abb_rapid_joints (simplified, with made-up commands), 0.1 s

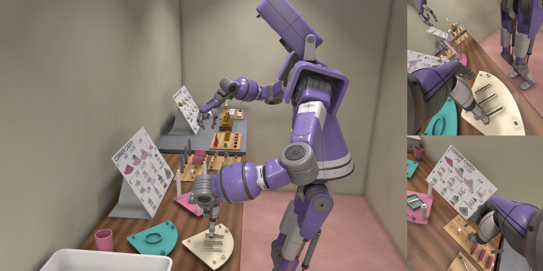R joints 32 59 -25 123 52 -75 27, 420 -244 1052, 0 0 -100, 97 26 0, 30, tips 15 24 124, 24 69 126, 7 69 125, -9 41 66. L joints 23 64 -35 83 105 -70 -94, 328 344 876, 0 -1 -100, -2 100 -1, 96, tips 15 12 123, 24 -106 124, 7 -106 125, -10 -40 66. Torso joints 540. Base. Camera 202 1408 1566, 14 -94 -32, -99 -14 -1
T_ROB_R: MoveAbsJ [32.5,59.3,-24.8,122.8,51.5,-74.6,27.2], v10, fine, tool0;
T_ROB_R: g_MoveTo 30.2;
T_ROB_R: Set_thumb [15.0,23.9,124.4];
T_ROB_R: Set_index [24.1,69.2,125.6];
T_ROB_R: Set_middle [6.7,68.9,125.0];
T_ROB_R: Set_ring [-9.5,40.5,65.8];
T_ROB_L: MoveAbsJ [23.3,63.5,-34.6,82.9,105.3,-70.0,-94.1], v10, fine, tool0;
T_ROB_L: g_MoveTo 96.0;
T_ROB_L: Set_thumb [15.3,12.2,123.0];
T_ROB_L: Set_index [23.7,-105.7,124.3];
T_ROB_L: Set_middle [6.7,-106.0,125.4];
T_ROB_L: Set_ring [-10.4,-40.4,65.6];
Set_torso [540.0];
Set_base [0.0,0.0,0.0];

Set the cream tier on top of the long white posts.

T_ROB_R: MoveAbsJ [32.4,59.4,-24.7,122.7,51.6,-74.7,27.2], v10, fine, tool0;
T_ROB_R: Set_thumb [14.9,23.9,124.3];
T_ROB_R: Set_ring [-9.5,40.5,65.9];
T_ROB_L: MoveAbsJ [23.2,62.1,-35.2,81.3,104.0,-69.6,-95.0], v150, fine, tool0;
T_ROB_L: Set_thumb [15.4,12.7,122.5];
T_ROB_L: Set_index [24.0,-105.0,124.3];
T_ROB_L: Set_middle [6.6,-106.2,125.3];
T_ROB_L: Set_ring [-10.3,-40.4,65.7];
Set_base [-0.1,0.1,0.0];
